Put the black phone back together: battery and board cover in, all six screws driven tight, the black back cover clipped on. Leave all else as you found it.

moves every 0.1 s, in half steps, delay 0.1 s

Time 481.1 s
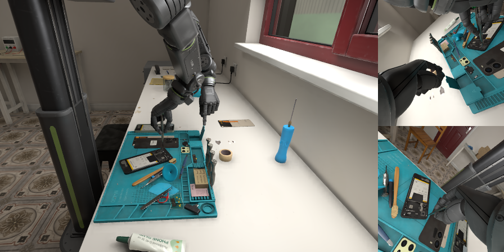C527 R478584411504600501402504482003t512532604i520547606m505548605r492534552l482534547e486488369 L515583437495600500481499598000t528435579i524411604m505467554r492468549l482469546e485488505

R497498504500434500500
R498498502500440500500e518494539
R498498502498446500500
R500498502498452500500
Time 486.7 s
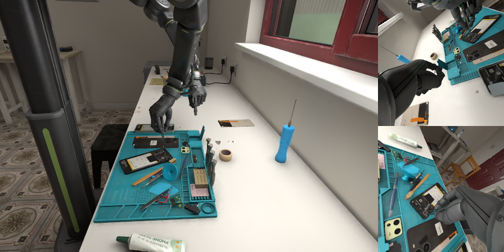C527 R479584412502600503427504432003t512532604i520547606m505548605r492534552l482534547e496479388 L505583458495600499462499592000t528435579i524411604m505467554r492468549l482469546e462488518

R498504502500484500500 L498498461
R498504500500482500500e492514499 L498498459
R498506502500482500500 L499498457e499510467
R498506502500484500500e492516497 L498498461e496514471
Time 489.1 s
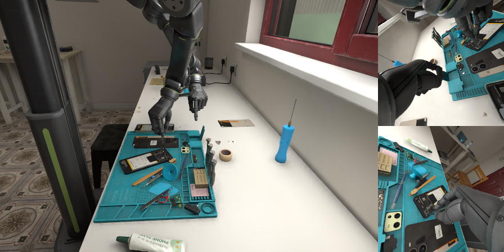C527 R478586412501600503439503421003t512532604i520547606m505548605r492534552l482534547e494483388 L506583446495600499462499592000t528435579i524411604m505467554r492468549l482469546e462491510

hold
hold
hold
hold
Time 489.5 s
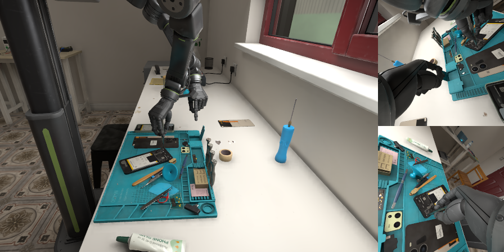C527 R478587412501600503439503421003t512532604i520547606m505548605r492534552l482534547e494484388 L506583447495600499462499592000t528435579i524411604m505467554r492468549l482469546e462491510

hold
hold
hold
hold
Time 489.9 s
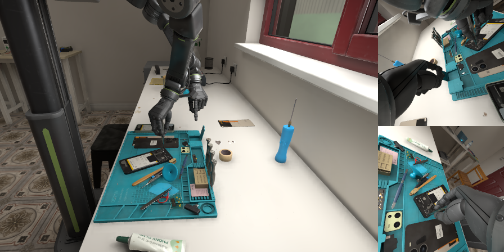C527 R478587412501600503439503421003t512532604i520547606m505548605r492534552l482534547e494484388 L506583446495600499462499592000t528435579i524411604m505467554r492468549l482469546e462491510

hold
R498500500
hold
R498502500
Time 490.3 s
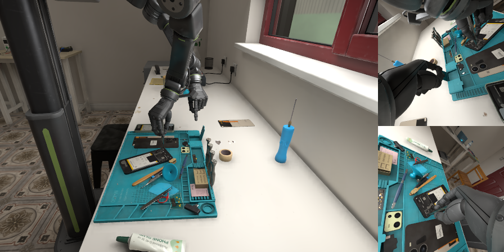C527 R478587412501600503439503421003t512532604i520547606m505548605r492534552l482534547e494484388 L506583446495600499462499592000t528435579i524411604m505467554r492468549l482469546e462491510

hold
hold
hold
R498500502500506500500
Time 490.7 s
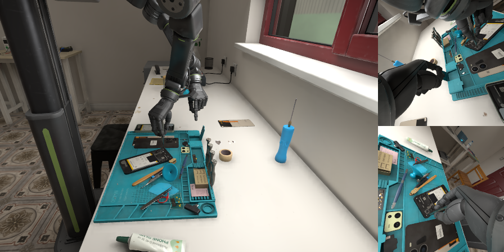C527 R478588412501600503439503421003t512532604i520547606m505548605r492534552l482534547e494484388 L505583447495600499462499592000t528435579i524411604m505467554r492468549l482469546e462491510

R498500502500514500500
R498502500500526500500
R498502500500536500500
R498500498500548500500
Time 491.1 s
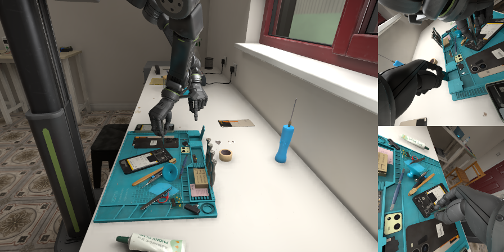C527 R478588412501600503430503428003t512532604i520546605m505548605r492534552l482534547e493484386 L505583447495600499462499592000t528435579i524411604m505467554r492468549l482469546e462491510

R500500500500558500500
R500500500500568500500
R498500500500572500500e486502459
R498500500500576500500
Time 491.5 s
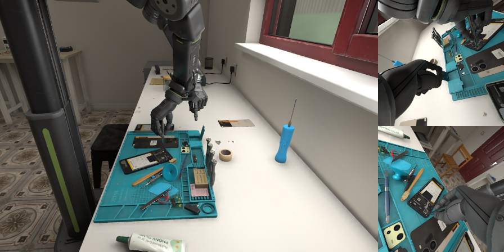C527 R479588412502600502410503456003t512532604i520546605m505548605r492534552l482534547e491485380 L506583447495600499462499592000t528435579i524411604m505467554r492468549l482469546e462491510

R498500500500576500500
R498500500500578500500
R498500498500578498500e480498450
R500500498500576498500
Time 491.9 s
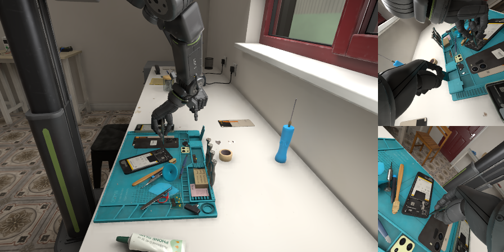C527 R479588412503600501400503497003t512532604i520546605m505547605r492534552l482534547e488485372 L506583446495600499462499592000t528435579i524411604m505467554r492468549l482469546e462491510

R498500500500576500500
R498500500500576500500
R498500500500578500500
R498500500500578500500e473496453
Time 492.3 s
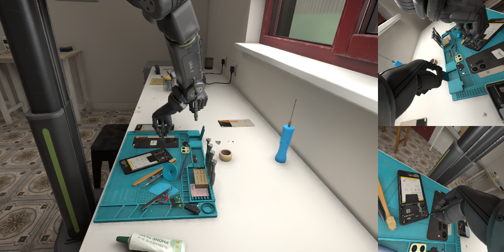C527 R479588412504600499407504538003t512532604i520546605m505547605r492534552l482534547e484484364 L506583446495600499462499592000t528435579i524411604m505467554r492468549l482469546e462491510

R498500500502578500500
R498500500502576500500
R496500499500576498500
R498500500500578498500e473492463
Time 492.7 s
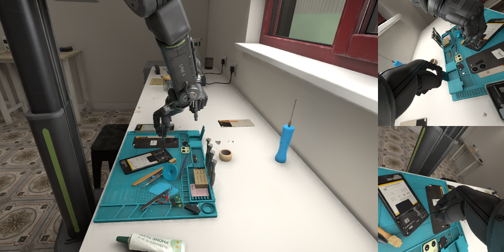C527 R479588411503600498431503572003t512532604i520546605m505547605r492534552l482534547e479483357 L505583446495600499462499592000t528435579i524411604m505467554r492468549l482469546e463491510

R496500499500578500500
R496500499500576500500
R496500501500574500500
R496500501500566500500
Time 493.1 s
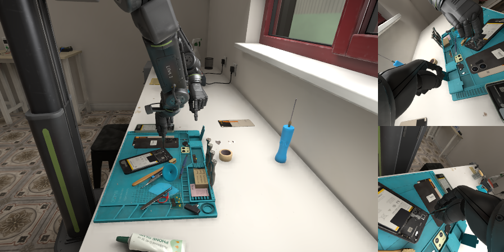C527 R478588411502600497467504594003t512532604i520546605m505547605r492534552l482534547e476482352 L505583446495600499462499592000t528435579i524411604m505467554r492468549l482469546e462491510

R498500502500560500500
R498500502500550498500
R496500501500544498500
R495498503500538498500
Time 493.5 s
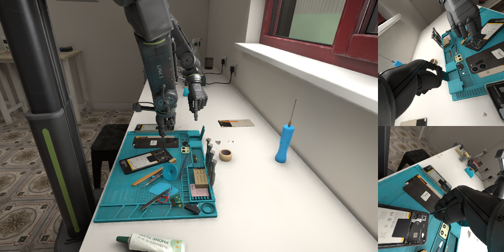C527 R478588411502600496496504600003t512532604i520546605m505547605r492534552l482534547e477480352 L505583446495600499462499592000t528435579i524411604m505467554r492468549l482469546e462491510

R496500501500538500500e509498507
R498500502500538500500
R498500502500538500500
R496500501500540500500
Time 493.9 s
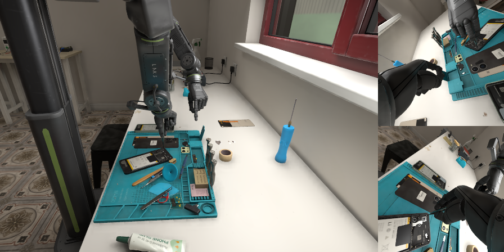C527 R478588411501600496517504598003t512532604i520546605m505547605r492534552l482534547e478479353 L505583446495600499462499592000t528435579i524411604m505467554r492468549l482469546e462491510

R496500501500542500500
R496500501500546500500e488512496
R496500501500548500500
R496500501500552500500
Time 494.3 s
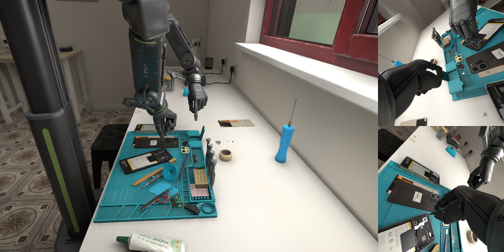C527 R478588411500600496541503591003t512532604i520546605m505547605r492534552l482534547e477480352 L506583447495600499462499592000t528435579i524411604m505467554r492468549l482469546e462491510

R498500502500554500500
R496500501500556500500
R498500502500558500500
R497500504498560500500
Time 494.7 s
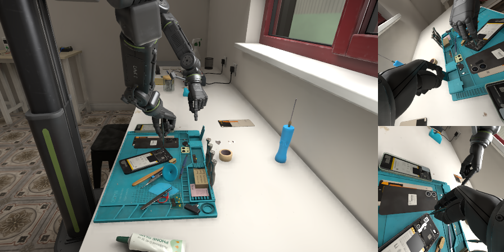C527 R478588411498600497566503575003t512532604i520546605m505547605r492534552l482534547e475483352 L505583446495600499462499592000t528435579i524411604m505467554r492468549l482469546e462491510

R495500503498562500500
R495500503498562498500
R496500501500562498500
R496500501500558500500
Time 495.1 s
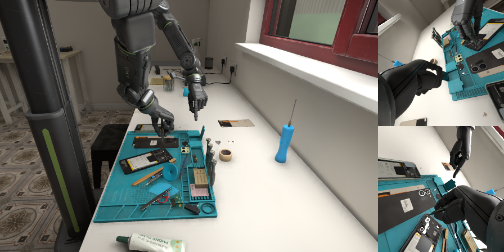C527 R478588412498600497587504548003t512532604i520546605m505547605r492534552l482534547e473487353 L505583446495600499462499592000t528435579i524411604m505467554r492468549l482469546e462491510

R498500502500550500500
R498500502500540500500
R498500502500530500500
hold
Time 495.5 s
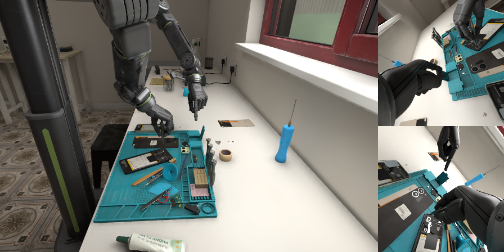C527 R478588412497600498597504525003t512532604i520546606m505547605r492534552l482534547e471490354 L505583446495600499462499592000t528435579i524411604m505467554r492468549l482469546e462491510

hold
hold
hold
R498496502
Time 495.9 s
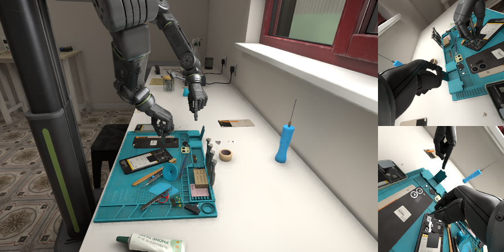C527 R478588412496600498597504522003t512532604i520546605m505547605r492534552l482534547e471491355 L505583446495600499462499592000t528435579i524411604m505467554r492468549l482469546e462491510

R498494502
R498490502
R498488500
R496490499500484498500
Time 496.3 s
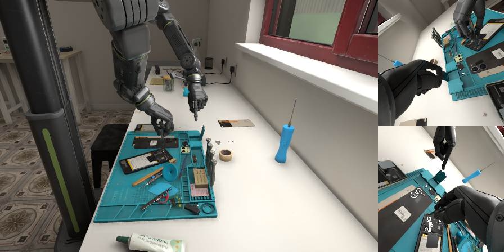C527 R478587412496600498597504522003t512532604i520547606m505548605r492534552l482534547e471490354 L506583446495600499462499592000t528435579i524411604m505467554r492468549l482469546e462491510

R494492499500466498500
R494496499500450500500
R496498499500442500500
R496500499500434500500
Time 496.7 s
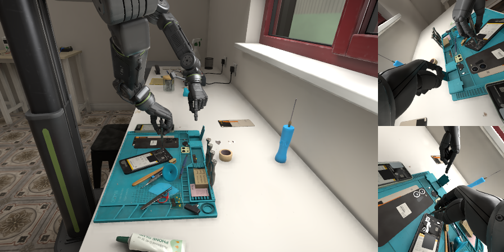C527 R477586412497600498590503543003t512532604i520547606m505548605r492534552l482534547e471487352 L505583446495600499462499592000t528435579i524411604m505467554r492468549l482469546e462491510

R496500499500426500500
R498498500500416500500
R498498498500408500500
R498498498500400500500
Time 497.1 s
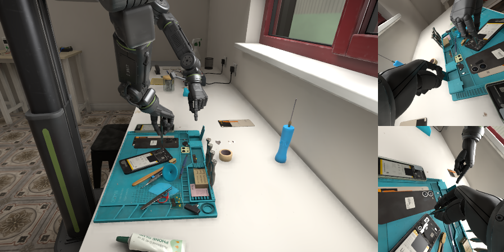C527 R477586411499600497563503578003t512532604i520547606m505548605r492534552l482534547e474482350 L505583446495600499462499592000t528435579i524411604m505467554r492468549l482469546e462491510

R498498498500390500500
R500498498500382500500
R500500498500374500500
R502500498498368500500e510508516
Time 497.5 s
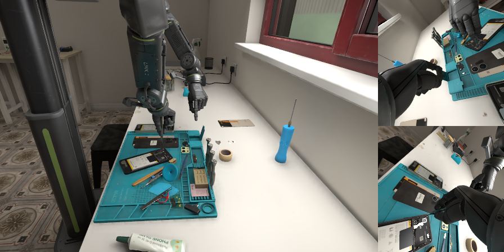C527 R477586411502600497505502600003t512532604i520547606m505548605r492534552l482534547e476478351 L506583446495600499462499592000t528435579i524411604m505467554r492468549l482469546e462491510

R501500496498362500500
R502498498498360500500e537514550
R502498500500360500500
R501498504500362502500e556510582
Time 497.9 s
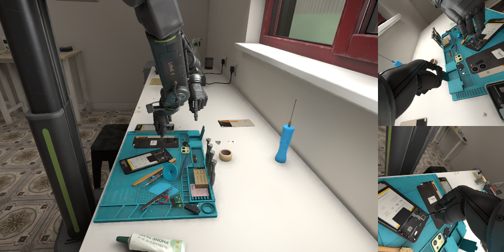C527 R478586411504600499434504575003t512532604i520547606m505548605r492534552l482534547e480481356 L505583446495600499462499592000t528435579i524411604m505467554r492468549l482469546e462491510

R501498504500364502500
R501498504498370500500
R501498506498376500500
R501498506498386500500
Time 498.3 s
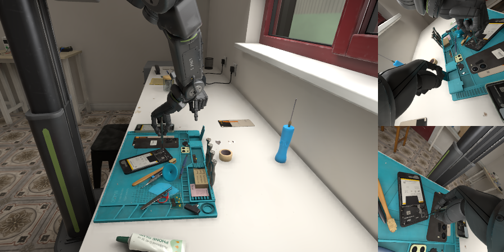C527 R478586411504600502401504511003t512532604i520547606m505548605r492534552l482534547e488482369 L506583447495600499462499592000t528435579i524411604m505467554r492468549l482469546e462491510

R499498506498394500500
R499498506500404500500e512514553
R497498506500414500500
R497500506500424500500
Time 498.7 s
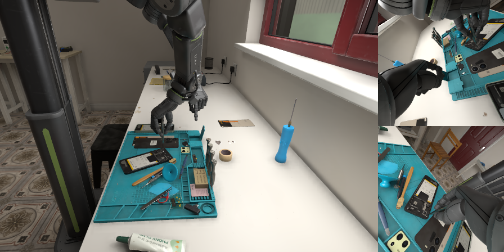C527 R478586411502600503410503457003t512532604i520547606m505548605r492534552l482534547e491484378 L506583447495600499462499592000t528435579i524411604m505467554r492468549l482469546e462491510

R497500506500430500500
R497498506498436500500
R497498504498444500500
R497498504500462498500
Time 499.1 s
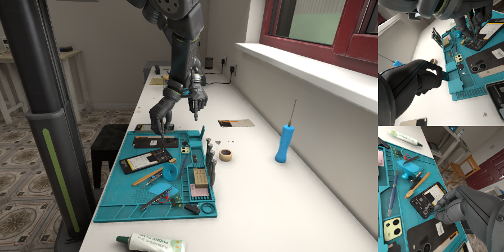C527 R478586412501600504432503427003t512532604i520547606m505548605r492534552l482534547e493484384 L506583446495600499462499592000t528435579i524411604m505467554r492468549l482469546e462491510

R498498502500478498500
hold
hold
hold
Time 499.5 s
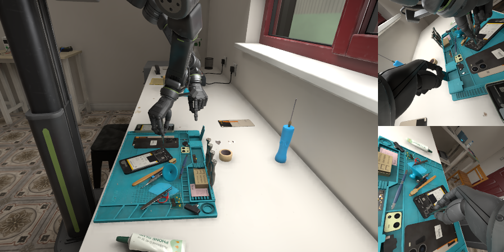C527 R478586412501600504439504421003t512532604i520547606m505548605r492534552l482534547e493484386 L506583446495600499462499592000t528435579i524411604m505467554r492468549l482469546e462491510

hold
hold
hold
Re506494511
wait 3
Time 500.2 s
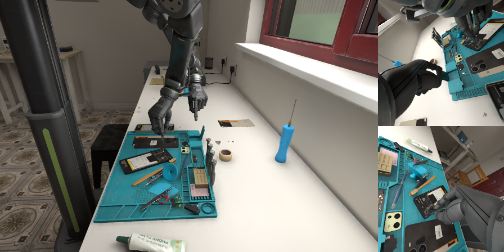C527 R478586412501600504439504421003t512532604i520547606m505548605r492534552l482534547e494483387 L505583446495600499462499592000t528435579i524411604m505467554r492468549l482469546e462491510

hold
R498502502
hold
R497504504
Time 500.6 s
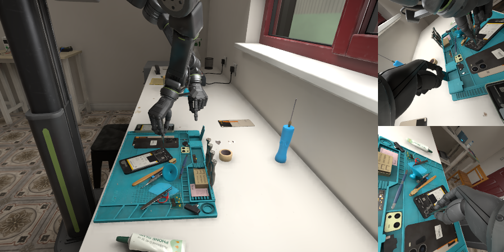C527 R478586412501600504439504421003t512532604i520547606m505548605r492534552l482534547e494483387 L506583446495600499462499592000t528435579i524411604m505467554r492468549l482469546e462491510

R498504502
R498504502
R496504499
hold
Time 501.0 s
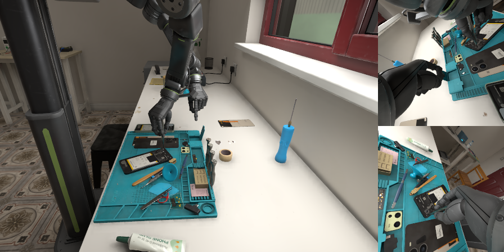C527 R478587412501600504439504421003t512532604i520547606m505548605r492534552l482534547e493484387 L506583447495600499462499592000t528435579i524411604m505467554r492468549l482469546e462491510

hold
R498500502
hold
hold
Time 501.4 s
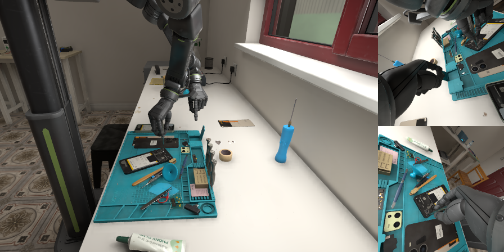C527 R478588412501600504439504421003t512532604i520547606m505548605r492534552l482534547e493484387 L506583447495600499462499592000t528435579i524411604m505467554r492468549l482469546e462491510

hold
hold
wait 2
R498502500500502500500
R498502500500508500500
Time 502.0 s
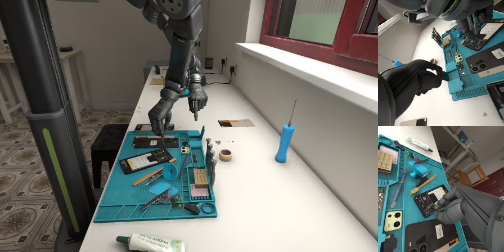C527 R478588412501600504439504421003t512532604i520547606m505548605r492534552l482534547e493484387 L505583446495600499462499592000t528435579i524411604m505467554r492468549l482469546e462491510

R498502500500516500500
R498502500500530500500
R498502500500542500500
R498500500500556500500e492502472
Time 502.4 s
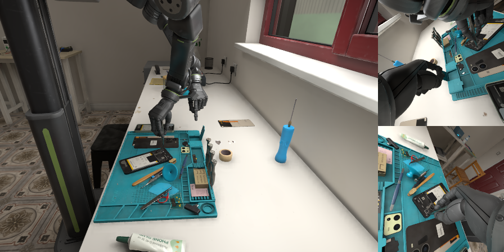C527 R478588412502600504429504430003t512532604i520546606m505547605r492534552l482534547e493485385 L505583447495600499462499592000t528435579i524411604m505467554r492468549l482469546e462491510

R498500500500568500500
R500500500500576500500
R500500500500580500500
R500500500500582500500
